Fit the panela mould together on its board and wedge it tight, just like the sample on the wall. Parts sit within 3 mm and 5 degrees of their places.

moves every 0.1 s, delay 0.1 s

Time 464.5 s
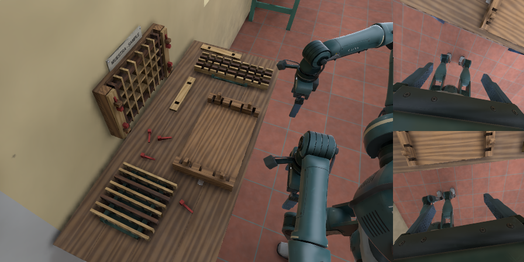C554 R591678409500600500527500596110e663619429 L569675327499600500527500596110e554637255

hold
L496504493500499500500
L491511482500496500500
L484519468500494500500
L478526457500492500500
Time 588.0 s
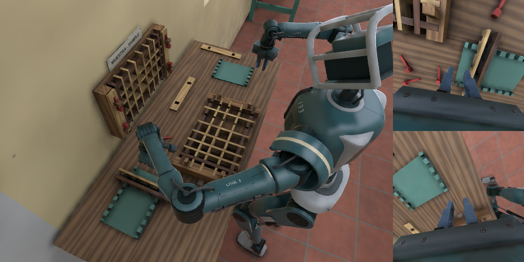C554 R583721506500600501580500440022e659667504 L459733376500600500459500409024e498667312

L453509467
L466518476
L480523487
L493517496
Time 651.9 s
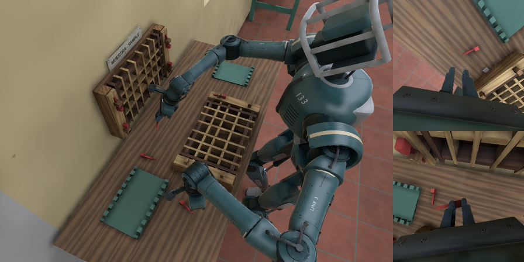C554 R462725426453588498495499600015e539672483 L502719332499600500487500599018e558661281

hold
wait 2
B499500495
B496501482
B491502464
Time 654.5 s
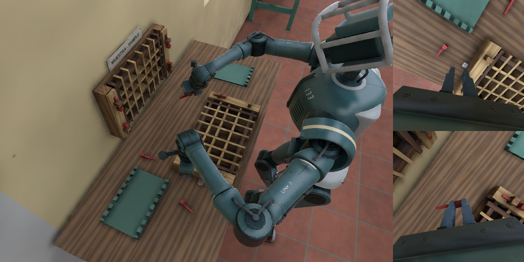C554 R498726467482588543592500538015e568673490 L497719360499600500514500599018e537661297

R525501504501541500500e495504488
R524502503500541500500e495494491
R523500502500541500500e495483494
R524500501500541500500e496480497
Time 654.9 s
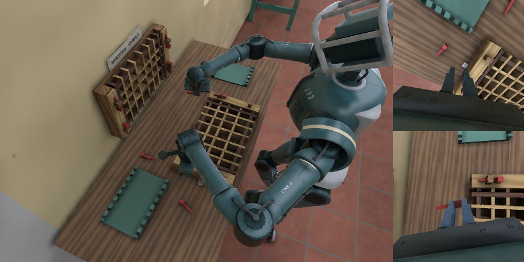C554 R508727469509588546598501480015e566674486 L497719360499600500514500599018e537661297

R524500501500541500500e499479501
R523501500500541500500e502480504
R522501500500541500500e503482507
R522501499499541500500e506491514
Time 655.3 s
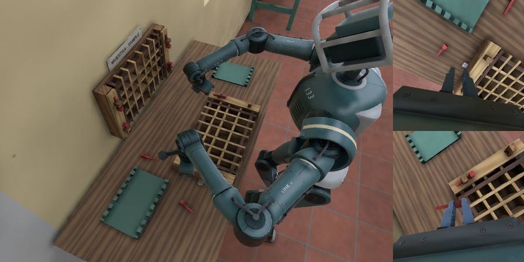C554 R518727469533588534570501429015e566665486 L497719360499600500514500599018e537661297

R522500499499541500500
R522501499500541500500
R521502498500541500500
R520501498500541500500
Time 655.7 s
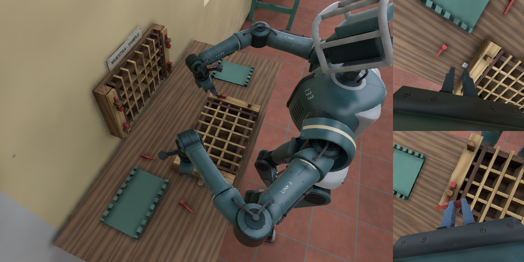C554 R527728469545589510519501402015e569664493 L497719360499600500514500599018e537661297

R519501499500540500500
R518501499499541500500
R517501499499541499500
R517501499499541499500
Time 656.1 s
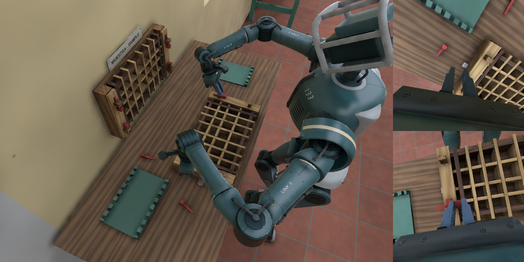C554 R535728469542589482461500408015e579666507 L497719360499600500514500599018e537661297

R517501499500541499500
R516501500500541500500
R515501501500541500500
R515501502500541500500
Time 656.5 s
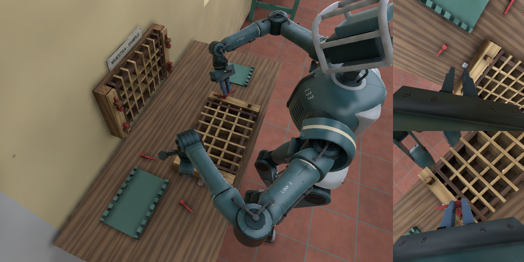C554 R542729468525589462417500445015e594666520 L497719360499600500514500599018e537661297

R515501502499541500500
R515501502499541500500
R515502503499540499500
R515507504500540499500
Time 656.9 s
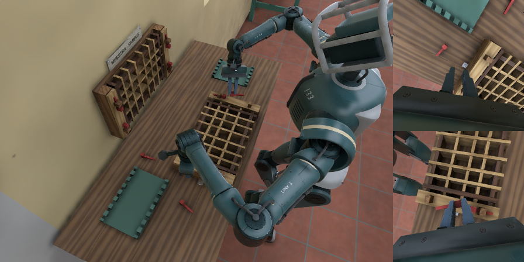C554 R548729469498589454400499501015e613666529 L497719360499600500514500599018e537661297

R514513505500538499500
R510521503499529500500
R506525502499516500500
R503519501500507500500
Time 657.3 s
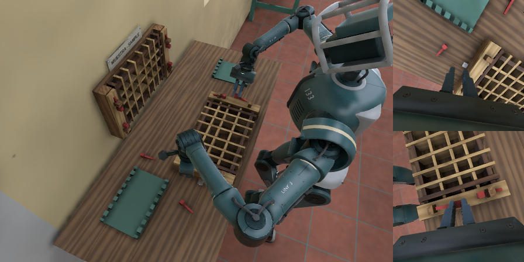C554 R553735470478588458411499546015e627667533 L497719360499600500514500599018e537661297

R501508501
hold
hold
R501501499500499499500
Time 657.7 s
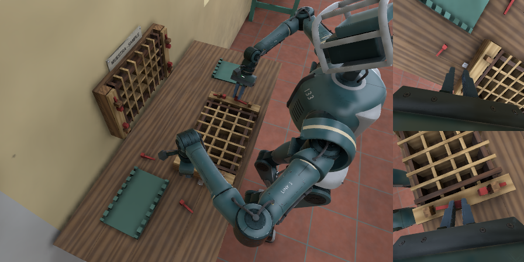C554 R554739470476588459413499549015e628668533 L497719360499600500514500599018e537661297

R503502498501499499500
R504502498
R504501498
R504500498
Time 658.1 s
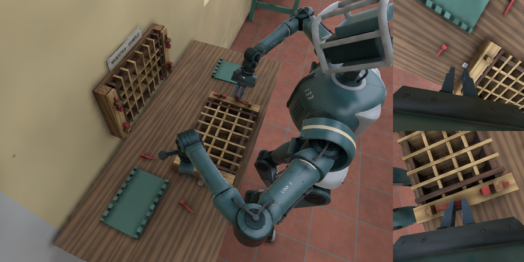C554 R555739470477589460413499548015e628668533 L497719360499600500514500599018e537661297

R503500499
R502500501
R502500501
R502500502
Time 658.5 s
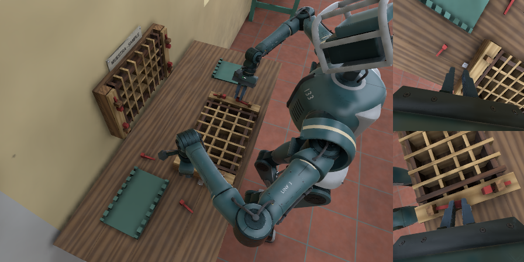C554 R556739470477589460413499549015e629668533 L497719360499600500514500599018e537661297

R501500502500499500500
R501500501500497500500
R501500500500495500500
R501500498501494499500
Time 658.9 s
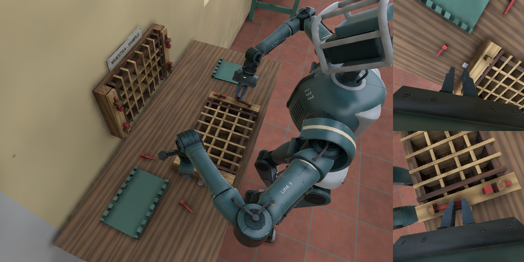C554 R556739470477588459412499547015e629668533 L497719360499600500514500599018e537661297

R501500496501493499500
R502500495500492499500
R502500495500492500500
hold
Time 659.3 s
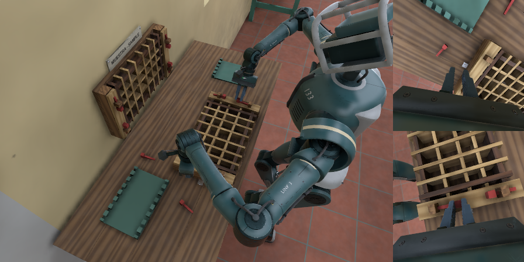C554 R556739468482588457408500538015e627669533 L497719360499600500514500599018e537661297

R501500499
hold
hold
R504500498
R508501496
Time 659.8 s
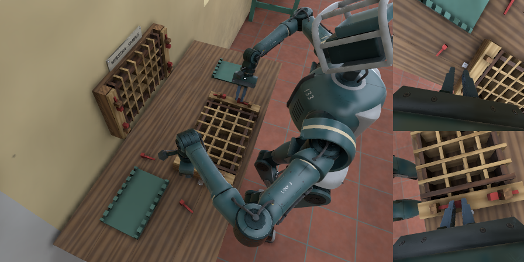C554 R557739467483589457407499536015e626669532 L497719360499600500514500599018e537661297

R511501495
R512501495
R512500496
R510501496
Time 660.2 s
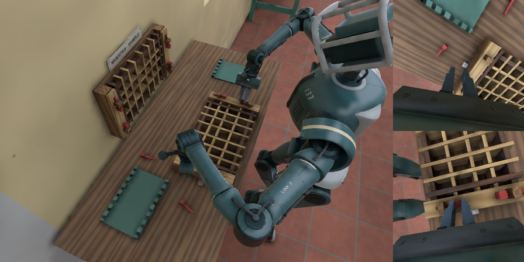C554 R561740465482588457407499536015e629669533 L497719360499600500514500599018e537661297

R507501497
R504501499
hold
R501501500
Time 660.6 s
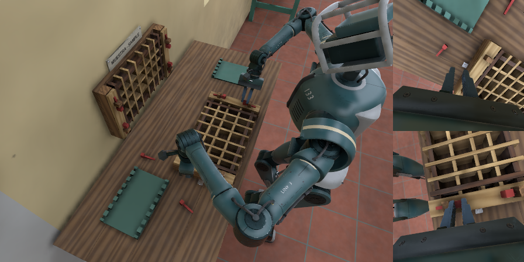C554 R564739465482588457407499536015e631669533 L497719360499600500514500599018e537661297

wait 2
R500501500500499500510
R500501500500500500504
hold
R501500499
